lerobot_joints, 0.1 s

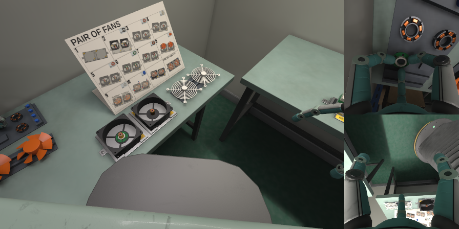R joints 110 80 -91 137 -117 125 91, 297 -355 196, 0 0 -100, -24 97 0, 142, tips 0 -82 147, 71 41 147, -71 41 147. L joints 65 84 -78 65 -114 92 -130, 352 696 19, 0 0 -100, 11 -99 0, 30, tips 0 23 133, 20 -12 132, -20 -12 133. Torso joints 318. Base. Camera 96 7 543, 57 5 -82, 8 -100 0
{"right_j1.pos": 110.3, "right_j2.pos": 80.2, "right_j3.pos": -90.9, "right_j4.pos": 137.0, "right_j5.pos": -117.5, "right_j6.pos": 124.8, "right_j7.pos": 90.9, "right_grip.pos": 100, "right_thumb_x.pos": 0.0, "right_thumb_y.pos": -81.8, "right_thumb_z.pos": 146.7, "right_index_x.pos": 70.7, "right_index_y.pos": 40.8, "right_index_z.pos": 146.7, "right_middle_x.pos": -70.7, "right_middle_y.pos": 40.8, "right_middle_z.pos": 146.7, "left_j1.pos": 64.9, "left_j2.pos": 83.8, "left_j3.pos": -78.4, "left_j4.pos": 64.8, "left_j5.pos": -113.7, "left_j6.pos": 91.5, "left_j7.pos": -130.5, "left_grip.pos": 21, "left_thumb_x.pos": 0.0, "left_thumb_y.pos": 23.2, "left_thumb_z.pos": 132.7, "left_index_x.pos": 20.1, "left_index_y.pos": -11.6, "left_index_z.pos": 132.2, "left_middle_x.pos": -19.9, "left_middle_y.pos": -11.5, "left_middle_z.pos": 132.9, "t1.pos": 318.5, "forward.pos": 0.0, "left.pos": 0.0, "turn_left.pos": 0.0}

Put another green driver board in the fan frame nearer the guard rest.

{"right_j1.pos": 110.3, "right_j2.pos": 80.2, "right_j3.pos": -90.9, "right_j4.pos": 137.1, "right_j5.pos": -117.5, "right_j6.pos": 124.8, "right_j7.pos": 90.9, "right_grip.pos": 100, "right_thumb_x.pos": 0.0, "right_thumb_y.pos": -81.8, "right_thumb_z.pos": 146.7, "right_index_x.pos": 70.7, "right_index_y.pos": 40.8, "right_index_z.pos": 146.8, "right_middle_x.pos": -70.7, "right_middle_y.pos": 40.8, "right_middle_z.pos": 146.8, "left_j1.pos": 64.0, "left_j2.pos": 83.5, "left_j3.pos": -78.5, "left_j4.pos": 64.3, "left_j5.pos": -112.8, "left_j6.pos": 90.2, "left_j7.pos": -130.2, "left_grip.pos": 21, "left_thumb_x.pos": 0.0, "left_thumb_y.pos": 23.2, "left_thumb_z.pos": 132.7, "left_index_x.pos": 20.3, "left_index_y.pos": -10.9, "left_index_z.pos": 132.0, "left_middle_x.pos": -20.0, "left_middle_y.pos": -11.7, "left_middle_z.pos": 133.0, "t1.pos": 318.5, "forward.pos": 0.1, "left.pos": 0.0, "turn_left.pos": 0.0}
